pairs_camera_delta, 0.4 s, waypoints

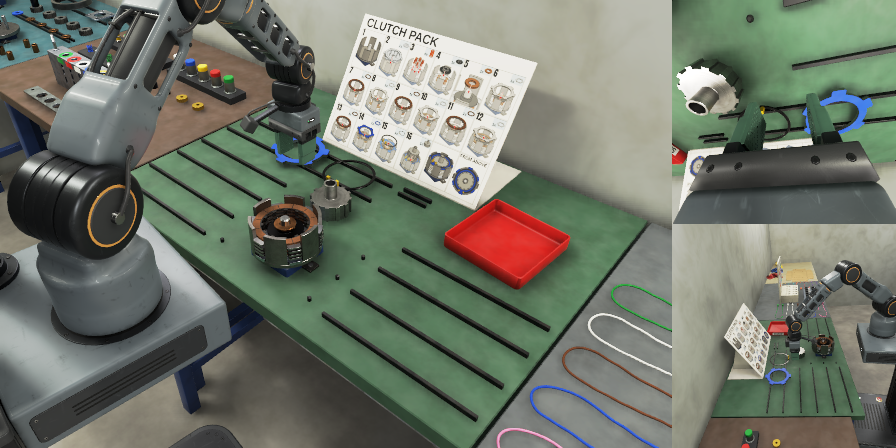R -82 -149 1182, 1 79 62, -74 -41 54, 52. Base. Camera 703, -1 -78 -62

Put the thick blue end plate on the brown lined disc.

position x=+4 y=-42 z=+87 rotation rx=+0.4 ry=-0.2 rz=-0.2 | base forward=+0 left=+0 turn_left=+0.0
